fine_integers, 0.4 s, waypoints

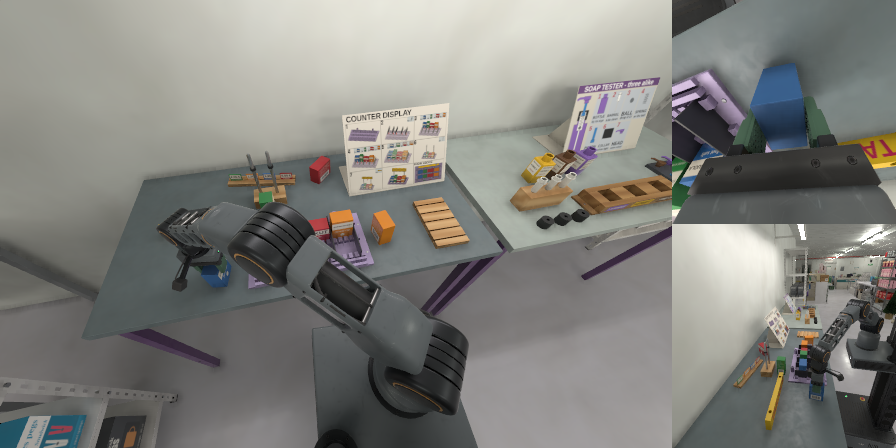R 392 473 72, 0 1 -100, 6 100 1, 46. Base. Camera 14 157 709, 61 -8 -79, -13 -99 0
39214,47318,7231,-980,-31389,-93,4606,0,0,0

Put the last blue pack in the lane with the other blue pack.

39198,47245,8012,-979,-31389,-91,3856,0,0,0
